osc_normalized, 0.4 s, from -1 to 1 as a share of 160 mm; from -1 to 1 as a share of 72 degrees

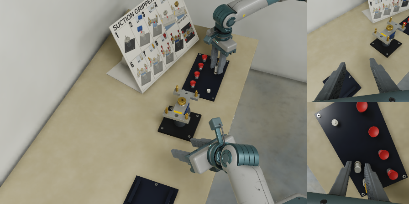R 615 -308 895, 0 0 -100, 82 -58 0, 31. L 581 263 1093, 60 -42 -68, -57 -82 0, 58. Base. Camera 428 942 2062, 23 -63 -75, -94 -35 1

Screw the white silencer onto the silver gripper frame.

[-0.003, -0.001, 0.019, 0.000, 0.000, 0.000, 1.00, 0.000, 0.000, 0.000, 0.000, 0.000, 0.000, 0.10, 0.000, 0.000, 0.000]
